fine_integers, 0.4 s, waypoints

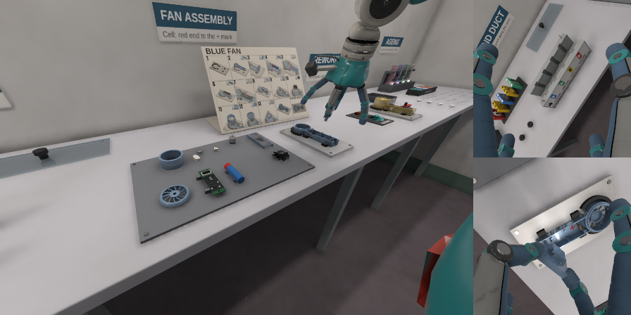R 350 -526 115, 21 -17 -96, 20 -96 22, 29, tips 0 -19 122, 75 0 122, 0 23 122, -75 0 122. L 268 373 369, 69 -37 -62, -46 -89 1, 126, tips 0 73 123, 73 0 123, 0 -73 123, -73 0 123. Base. Head -38 32. Camera 147 -55 246, 67 -53 -52, -62 -79 0
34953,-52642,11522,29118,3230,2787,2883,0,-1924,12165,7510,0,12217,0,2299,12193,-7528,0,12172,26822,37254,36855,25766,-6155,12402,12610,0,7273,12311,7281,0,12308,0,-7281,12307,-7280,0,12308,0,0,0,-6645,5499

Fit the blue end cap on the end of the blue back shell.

32679,-56621,6712,31296,-1552,-352,1400,0,966,10073,7496,0,12226,0,-1907,8765,-7606,0,12121,26894,37238,36840,25767,-6160,12403,12610,0,7274,12311,7281,0,12307,0,-7282,12307,-7282,0,12307,38,-1,1,-6642,5499
